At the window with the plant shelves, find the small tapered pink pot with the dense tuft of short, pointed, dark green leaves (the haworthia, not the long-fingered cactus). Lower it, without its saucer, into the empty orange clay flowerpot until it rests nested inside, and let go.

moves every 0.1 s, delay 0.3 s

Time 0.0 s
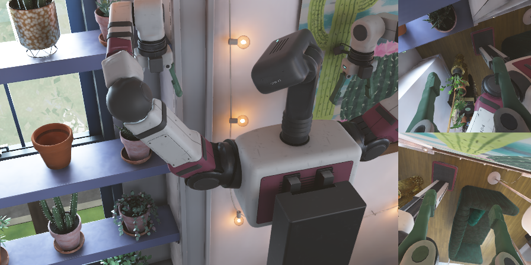C537 R609690534500600500597500526100e653633494 L472660491500600500597500526100e466625435

hold
L500498500502500501500
L500496500504500502500
L501493499507500503500
L502489499510499504500
L502486499514499505500
L501484499516499506500
L500483499516498507500
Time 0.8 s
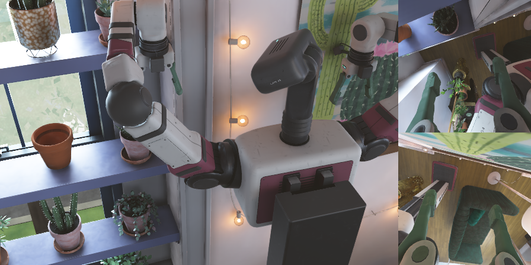C537 R609690534500600499597500526100e653633494 L472658491496600508596501526100e466626432

L500484499516498507500
L499485500517498507500
L498484500516497506500
L498484501516497506500
L498485501516497507500
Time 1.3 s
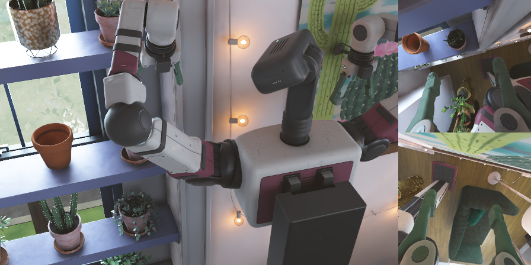C537 R609690534500600499597500526100e653633494 L472648491482590540595505531100e466631421

L497484501516497507500
L497483501517497506500
L496484501517497506500
L495484501516496506500
L495483502516496506500
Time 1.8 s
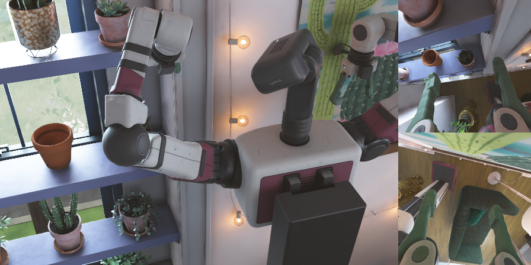C537 R609690534500600499597500526100e653633494 L471639491469570564592506538100e465637414

L496482502517497506500
L496481502517497506500
L496481503516497507500
L496481503516497507500
L496481502517497507500
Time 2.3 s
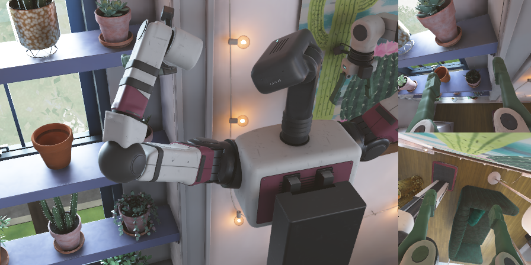C537 R609690534500600499597500526100e653633494 L469631492459545579589503545100e464642411

L497482502516498507500
L498483502513499507500
L499487502510499505500
L499491501507499504500
L500495501504500502500
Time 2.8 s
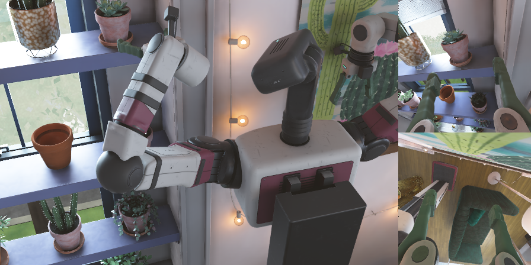C537 R609690534500600500597500526100e653633494 L466620493451511586587501550100e462646408

hold
L500500500
hold
hold
R500501500 L500501500
R500503500e500504500 L500503500e500504500
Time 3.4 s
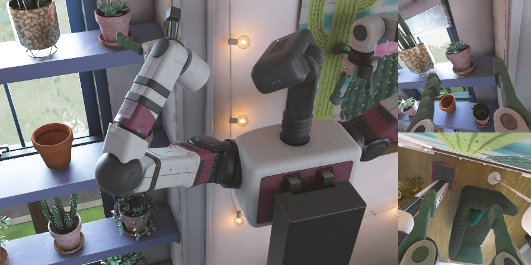C537 R609690534500600500597500526100e653633494 L466617494450504586587500550100e462647408

R500507500e500508500 L500507500e501508499
R500510500e500511500 L500510500e501511499
R500514500e500514500 L500514500e500514500
R500517500e500517500 L500517500e500518500
R500520500e500520500 L500520500e500520500
R500523500e501521501 L500523500e498522501
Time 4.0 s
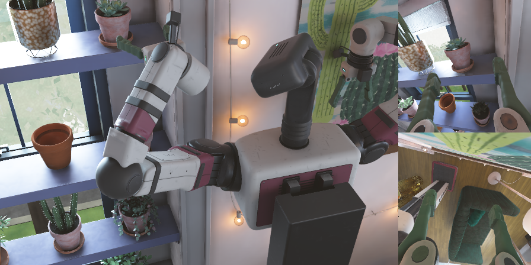C537 R609693534500600500597500526100e653636494 L466620494450504586587500550100e462650408

R500526500e502522502 L500526500e494524502
R500523500e501521501 L500523500e497522501
R500520500e500520500 L500521500e500520500
R500519500e500520500 L500520500e500520500
R500520500e500520500 L500520500e500520500
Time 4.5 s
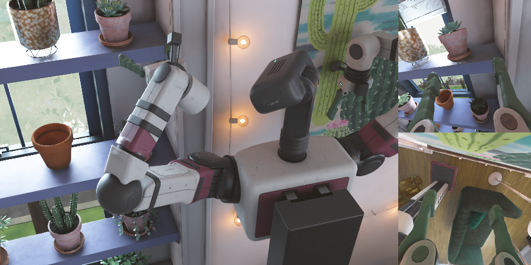C537 R609706534500600499597500526100e654650494 L466633494450504587587500550100e460664408

R500520500e500520500 L500520500e500520500
R500519500e500520500 L500519500e501520499
R500520500e500520500 L500519500e500520500
R500519500e500520500 L500519500e500520500
R500518500e500520499 L500519500e501520500
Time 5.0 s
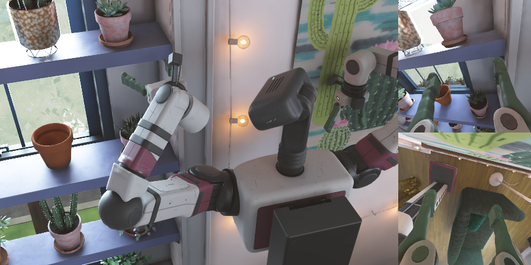C537 R609717534500600500597500526100e654661494 L466645494450504586587500550100e460675408

R500520500e500520500 L500520500e500521500
R500520500e500520500 L500520500e500520500
R500519500e500520500 L500519500e500520500
R500519500e500520500 L500519500e501520500
R500521500e500521500 L500521500e499521500
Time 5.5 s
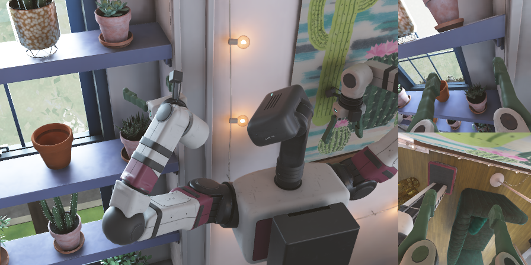C537 R609727534500600500597500526100e654670494 L466655494450504587587500550100e460684408

R500520500e500520500 L500521500e500521500
R500521500e500521500 L500521500e499521500
R500521500e500521500 L500520500e500521500
R500521500e500521500 L500521500e499521500
R500520500e500520500 L500520500e500520500
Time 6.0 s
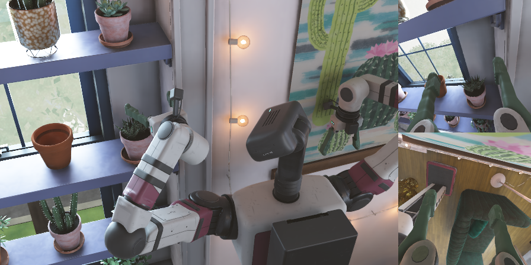C537 R609739534500600499597500526100e654681494 L466666494450504587587500550100e460695408

R500519500e500519500 L500519500e501519499
R500519500e500520500 L500519500e500520500
R500520500e500520500 L500520500e499521500
R500520500e500520500 L500521500e499521500
R500520500e500520500 L500520500e500520500
